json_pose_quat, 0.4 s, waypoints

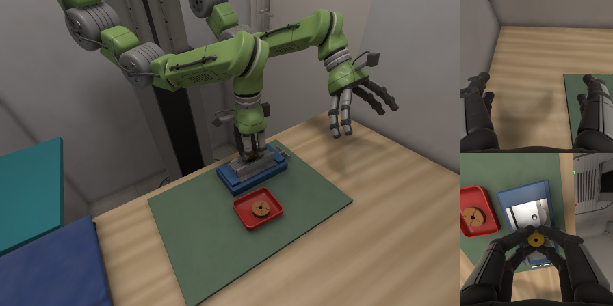R 491 47 81, -1 0 -100, -98 19 0, 3, tips 19 -9 147, 18 10 147, -18 7 147, -18 -9 147. L 625 303 147, 71 1 -70, 1 -100 0, 126, tips 18 82 142, 18 -82 142, -18 -82 142, -18 82 142. Base. Camera 887 -194 494, -68 31 -66, 49 87 -9
{"right": {"position": [0.491, 0.047, 0.081], "rotation": [0.003, 0.635, -0.772, 0.000], "gripper": 0.003, "thumb": [0.019, -0.009, 0.147], "index": [0.018, 0.010, 0.147], "middle": [-0.018, 0.007, 0.147], "ring": [-0.018, -0.009, 0.147]}, "left": {"position": [0.625, 0.303, 0.147], "rotation": [0.002, -0.923, -0.002, -0.385], "gripper": 0.126, "thumb": [0.018, 0.082, 0.142], "index": [0.018, -0.082, 0.142], "middle": [-0.018, -0.082, 0.142], "ring": [-0.018, 0.082, 0.142]}, "base": [0.000, 0.000, 0.000]}

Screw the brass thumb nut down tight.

{"right": {"rotation": [0.003, 0.299, -0.954, 0.002], "gripper": 0.000, "thumb": [0.019, 0.000, 0.143], "index": [0.018, -0.003, 0.142], "middle": [-0.018, -0.006, 0.141], "ring": [-0.018, 0.003, 0.142]}, "left": {"position": [0.625, 0.303, 0.148], "middle": [-0.018, -0.081, 0.142], "ring": [-0.018, 0.081, 0.142]}, "base": [0.000, -0.001, 0.000]}
